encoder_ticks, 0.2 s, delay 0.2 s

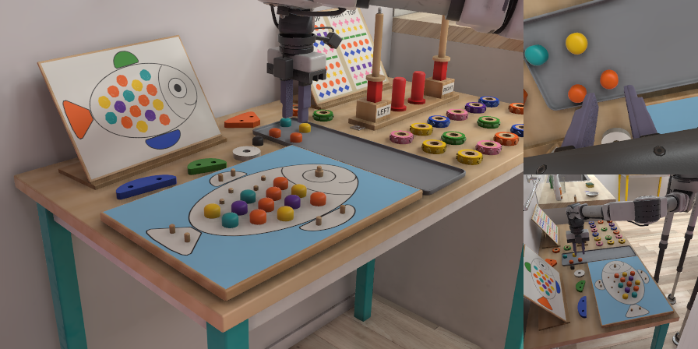R joints -23 98 102 98 84 78 36, 715 -221 831, 0 0 -100, -94 34 0, 31. Torso joints 604. Base. Camera 254 837 1200, 41 -82 -40, -89 -45 -1
1789,3166,3204,3165,2999,2930,2458,31,604,0,0,2048

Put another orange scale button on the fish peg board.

1795,3162,3207,3162,3003,2926,2454,31,604,0,0,2048
